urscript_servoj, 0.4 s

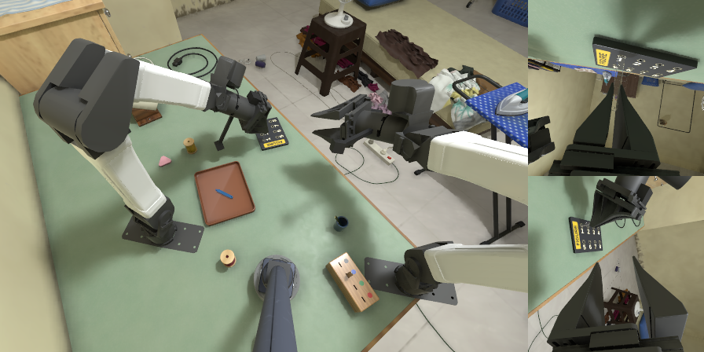R joints 25 -15 140 -8 60 83, 337 -36 172, 49 78 -39, 32 26 91, 42. L joints 19 4 129 4 57 -29, 402 103 52, 36 -70 -62, 88 48 -2, 7. Camera -85 11 595, 51 10 -85, 19 -98 0
servoj([0.4347, -0.2633, 2.4507, -0.1475, 1.0521, 1.4532]) # right
rq_move(112) # right
servoj([0.3332, 0.0728, 2.2450, 0.0752, 0.9989, -0.5032]) # left
rq_move(231) # left

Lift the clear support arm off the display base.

servoj([0.3613, 0.0543, 2.0910, 0.2382, 0.8969, -0.2712]) # left
rq_move(255) # left
